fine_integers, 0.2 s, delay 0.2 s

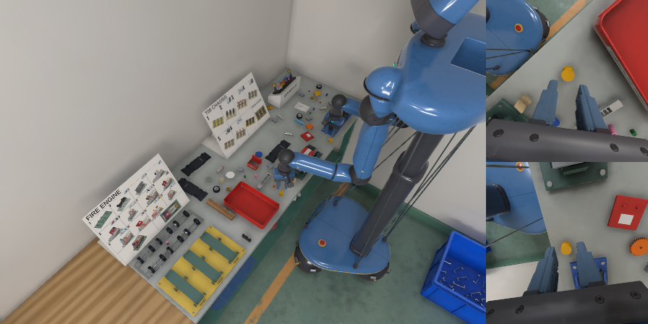R 313 -123 92, 0 1 -100, 100 -1 0, 29. L 340 316 65, 0 0 -100, 77 64 0, 29. Base. Camera -78 1191 1444, 38 -50 -78, -80 -60 0
31319,-12268,9223,-22223,-22109,-78,2899,34008,31599,6453,-13275,-28471,32,2898,0,0,0

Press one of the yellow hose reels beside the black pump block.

30642,-15400,6480,-22270,-22165,-7,2899,34020,31621,6429,-13274,-28467,29,2898,1,-1,-2
